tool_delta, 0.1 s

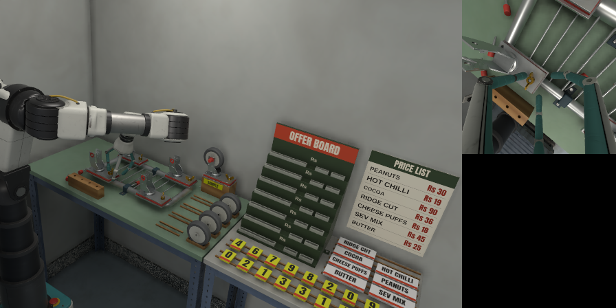R -405 923 1495, -26 96 13, 86 29 -41, 60, tips 0 -36 199, 31 18 199, -32 18 199. Base. Camera 981, 6 45 89, 99 -13 0

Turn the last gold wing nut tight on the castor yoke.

R513511497500500500501t500500500i500500500m499500500 B500500500
